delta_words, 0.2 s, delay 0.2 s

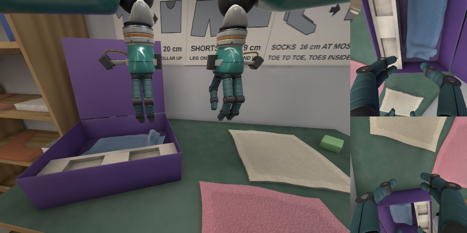R 121 116 307, 0 100 0, 12 0 -99, 50, tips 0 -34 145, 12 33 147, -12 33 146. L -72 115 291, 1 100 1, -14 -1 99, 50, tips 0 34 146, 12 -33 147, -12 -33 147. Base. Head 0 24. Camera 269, 0 41 91, 100 0 0

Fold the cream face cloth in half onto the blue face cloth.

R right 1 tipaway 0 open 1t500500500i500500500m500500500 L right 0 tipaway 0 open 1t500500500i500500500m500500500 B491439424
